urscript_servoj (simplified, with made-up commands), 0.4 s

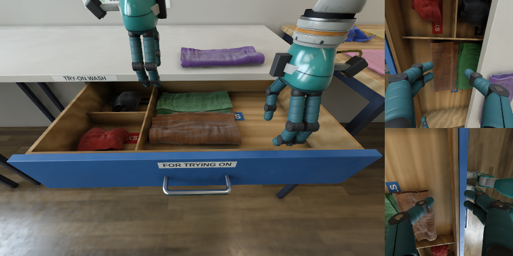R joints 52 43 -48 102 68 -100 -121, 406 -167 831, -10 1 -100, -100 0 10, 58, tips 0 -38 145, 12 37 146, -12 37 147. L joints 95 40 -94 85 -91 67 65, 525 86 890, 15 0 -99, 99 0 15, 59, tips 0 38 146, 12 -38 147, -12 -37 146. Torso joints 489. Base. Head 0 46. Camera 189 0 1048, 70 0 -72, 0 -100 0
right: servoj([0.9089, 0.7539, -0.8419, 1.7816, 1.1811, -1.7527, -2.1153])
right: rq_move(138)
right: set_thumb([0.000, -0.038, 0.145])
right: set_index([0.012, 0.037, 0.146])
right: set_middle([-0.012, 0.037, 0.147])
left: servoj([1.6535, 0.6939, -1.6386, 1.4777, -1.5887, 1.1623, 1.1357])
left: rq_move(136)
left: set_thumb([0.000, 0.038, 0.146])
left: set_index([0.012, -0.038, 0.147])
left: set_middle([-0.012, -0.037, 0.146])
set_torso([0.489])
set_base([0.000, 0.000, 0.0000])
set_head([0.0008, 0.8010])

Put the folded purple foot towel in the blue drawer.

right: servoj([0.8849, 0.8227, -0.8661, 1.8591, 1.2467, -1.7433, -2.0818])
right: rq_move(137)
right: set_middle([-0.012, 0.038, 0.146])
left: servoj([1.6728, 0.6870, -1.6192, 1.4124, -1.5496, 1.1922, 1.0708])
left: rq_move(137)
left: set_index([0.012, -0.037, 0.147])
left: set_middle([-0.012, -0.037, 0.147])
set_head([0.0008, 0.7999])
